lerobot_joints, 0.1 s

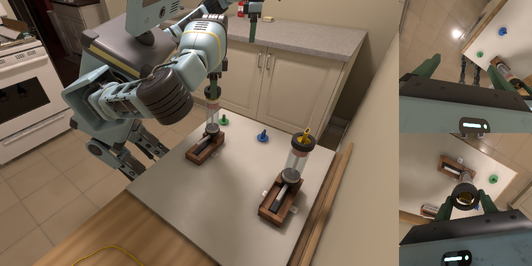R joints 144 30 -83 111 -63 100 -107, 403 -97 270, -1 0 -100, -20 98 0, 59. L joints 151 30 -85 77 -67 115 -126, 516 189 378, 0 0 -100, 0 -100 0, 110. Torso joints 359. Base. Camera 516 -781 657, -18 74 -64, 98 21 -4
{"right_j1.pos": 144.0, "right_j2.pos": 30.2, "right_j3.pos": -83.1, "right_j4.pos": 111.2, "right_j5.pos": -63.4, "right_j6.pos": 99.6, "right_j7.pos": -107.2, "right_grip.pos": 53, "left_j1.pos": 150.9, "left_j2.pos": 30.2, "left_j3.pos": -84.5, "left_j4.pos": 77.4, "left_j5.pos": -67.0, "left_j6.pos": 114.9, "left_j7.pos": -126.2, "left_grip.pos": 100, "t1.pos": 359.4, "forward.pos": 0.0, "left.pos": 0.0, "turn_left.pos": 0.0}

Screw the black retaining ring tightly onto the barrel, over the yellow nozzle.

{"right_j1.pos": 144.2, "right_j2.pos": 30.4, "right_j3.pos": -84.3, "right_j4.pos": 111.7, "right_j5.pos": -63.5, "right_j6.pos": 98.5, "right_j7.pos": -107.3, "right_grip.pos": 45, "left_j1.pos": 150.7, "left_j2.pos": 30.3, "left_j3.pos": -84.6, "left_j4.pos": 77.6, "left_j5.pos": -67.0, "left_j6.pos": 114.8, "left_j7.pos": -126.1, "left_grip.pos": 100, "t1.pos": 360.4, "forward.pos": 0.1, "left.pos": -0.1, "turn_left.pos": 0.0}
